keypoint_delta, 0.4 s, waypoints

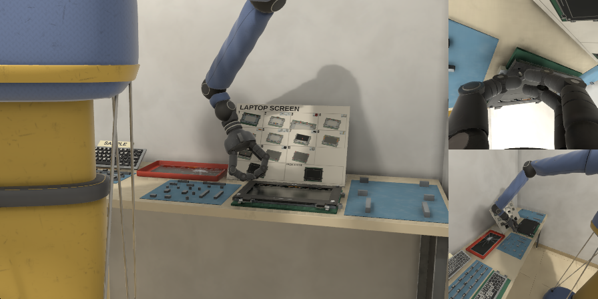R 105 413 1740, 38 82 -43, 92 -31 23, 2, tips 0 -14 159, 15 11 160, -15 9 159. Base. Camera 442, 0 18 98, 100 0 0

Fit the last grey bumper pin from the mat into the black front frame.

R500505500505499502497502500t500501499i500497498m500500500 B500500500
